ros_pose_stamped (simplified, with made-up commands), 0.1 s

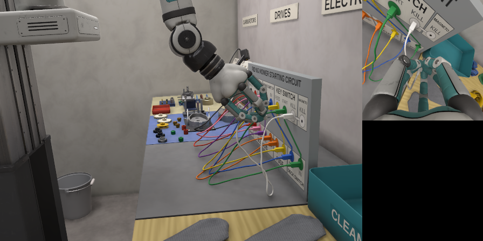R 603 -210 229, 69 -4 -72, -28 -94 -21, 5, tips 0 -10 143, 7 -3 143, 4 7 142, -5 13 145, -11 -9 145. Base. Camera 375 -941 416, 4 97 -25, 100 -6 -6
pose: {position: {x: 0.6026, y: -0.2101, z: 0.2292}, orientation: {x: -0.912, y: 0.172, z: -0.368, w: 0.047}}
gripper: {position: 0.0050}
thumb: {thumb_x: 0.0000, thumb_y: -0.0101, thumb_z: 0.1429}
index: {index_x: 0.0073, index_y: -0.0029, index_z: 0.1425}
middle: {middle_x: 0.0041, middle_y: 0.0066, middle_z: 0.1421}
ring: {ring_x: -0.0047, ring_y: 0.0127, ring_z: 0.1446}
little: {little_x: -0.0114, little_y: -0.0087, little_z: 0.1447}
base: {forward: 0.0000, left: 0.0000, turn_left: 0.000}

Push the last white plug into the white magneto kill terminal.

pose: {position: {x: 0.6429, y: -0.2084, z: 0.2183}, orientation: {x: -0.906, y: 0.196, z: -0.373, w: 0.038}}
gripper: {position: 0.0109}
thumb: {thumb_x: 0.0000, thumb_y: 0.0069, thumb_z: 0.1308}
index: {index_x: -0.0167, index_y: 0.0051, index_z: 0.1225}
middle: {middle_x: -0.0099, middle_y: -0.0134, middle_z: 0.1221}
ring: {ring_x: 0.0093, ring_y: -0.0142, ring_z: 0.1217}
little: {little_x: 0.0146, little_y: 0.0073, little_z: 0.1217}
base: {forward: 0.0002, left: 0.0000, turn_left: 0.000}
